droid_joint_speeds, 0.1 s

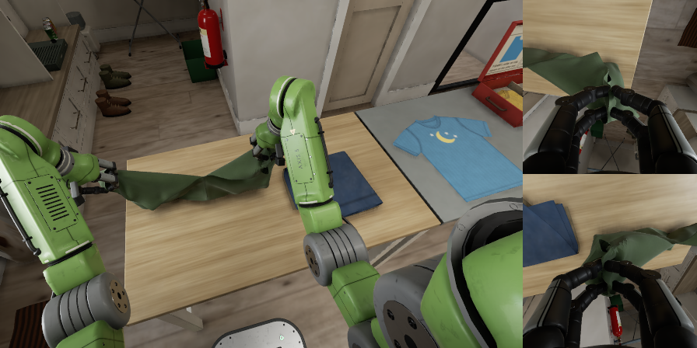R joints -3 -9 69 69 131 142 46, 560 -146 1105, 32 13 -94, 6 99 15, 0, tips 19 -12 146, 18 0 139, -18 8 144, -18 -8 143. L joints 16 -4 66 66 134 147 26, 560 284 1105, 31 -12 -94, -6 99 -15, 0, tips 19 8 144, 18 -6 142, -18 -10 144, -18 7 143. Torso joints 809. Base. Camera 105 -17 1647, 57 -15 -81, -25 -97 0

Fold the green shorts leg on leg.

[-0.04, -0.43, 0.01, 0.30, -0.05, 0.00, 0.01, 1.00, 0.000, 0.000, 0.000, 0.000, 0.000, 0.000, 0.000, 0.000, 0.000, 0.000, 0.000, 0.000, 0.01, -0.47, 0.04, 0.34, -0.06, -0.05, -0.03, 1.00, 0.000, 0.000, 0.000, 0.000, 0.000, 0.000, 0.000, 0.000, 0.000, 0.000, 0.000, 0.000, 0.000, 0.000, 0.000, 0.00]
